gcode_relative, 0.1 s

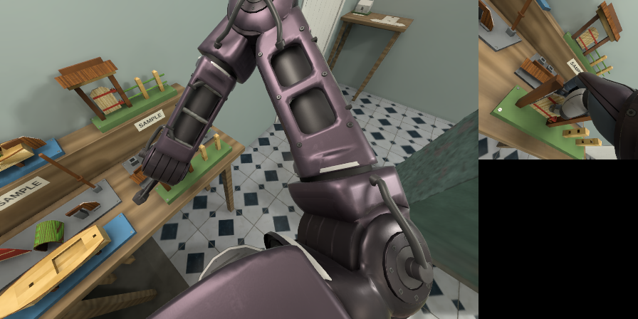R 429 6 895, 16 -11 -98, 96 24 13, 0, tips 13 32 104, 21 45 106, 6 46 105, -8 36 47, -18 35 43. Base. Camera 114 -39 1284, 50 -30 -81, -51 -86 0

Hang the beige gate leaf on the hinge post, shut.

G91 G1 X-0.2 Y0.4 Z-1.2 A-0.3 B-0.2 C0.0 S0.0
